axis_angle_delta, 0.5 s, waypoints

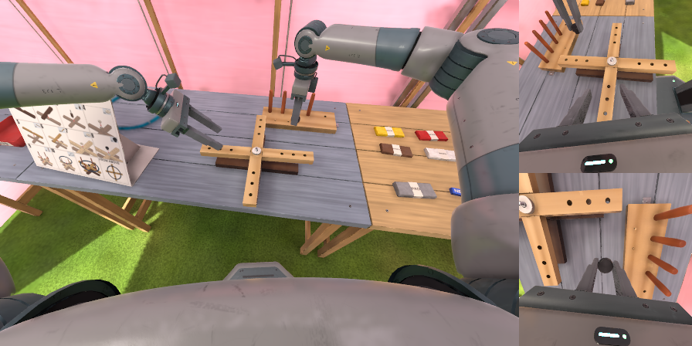R 683 -164 121, 1 -1 -100, 94 -33 1, 34. L 561 119 152, 7 -64 -76, -99 -11 0, 68. Base. Camera 127 -2 579, 56 -2 -83, -4 -100 0

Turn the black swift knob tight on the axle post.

right position: -4.4 5.0 2.1; rotation: 0.01 0.01 1.00 24.1; gripper: 0.0
left position: 0.5 2.8 -2.5; rotation: 0.02 -0.02 -1.00 14.1
base: 0.0 0.0 0.0
